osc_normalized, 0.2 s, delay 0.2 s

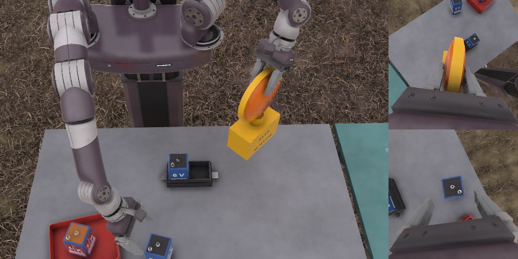R 591 10 155, 13 45 -88, 96 -26 1, 94. L 261 350 397, 32 -31 -90, -71 -70 -1, 44. Base. Camera 1067 138 1266, -60 2 -80, 2 100 0

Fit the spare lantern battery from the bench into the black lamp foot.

[0.020, 0.066, -0.133, 0.000, 0.000, 0.000, -1.00, 0.000, 0.000, 0.000, 0.000, 0.000, 0.000, 0.28, 0.000, 0.000, 0.000]
